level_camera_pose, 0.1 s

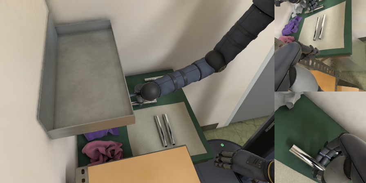R 9 791 602, 0 100 0, -22 0 97, 13, tips 16 34 123, 20 61 125, 4 62 125, -12 59 121, -27 59 109. L 319 675 235, 0 100 0, 69 0 -73, 96, tips 15 12 123, 21 -106 124, 4 -106 125, -13 -107 122, -28 -104 102. Camera 818, 0 76 64, 100 1 0
R502698400500600500478500597013t500500500i500500500m500500500r500500500l500500500 L580669309500600500569500427096t500500500i500500500m500500500r500500500l500500500

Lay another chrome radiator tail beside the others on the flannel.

R503694400500600500478500598000t501511497i500493498m500497499r499500500l500501500
